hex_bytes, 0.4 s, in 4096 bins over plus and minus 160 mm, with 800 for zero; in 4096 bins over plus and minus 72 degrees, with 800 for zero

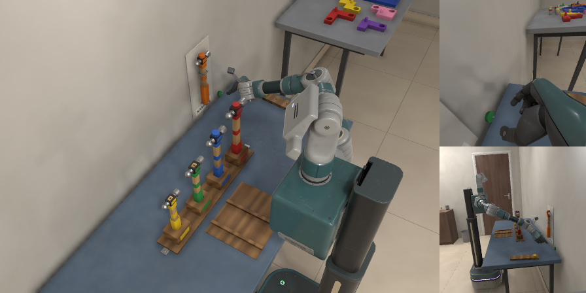R 4 1221 1442, -57 73 37, 54 0 84, 26, tips 15 18 125, 15 75 125, 7 44 74, -10 40 66, -22 40 59. Base. Camera 1304, -3 74 67, 100 4 0

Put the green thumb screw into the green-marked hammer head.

800868A5F8088707FABAA8008008008008008007F38007FE800800800800800800800800800
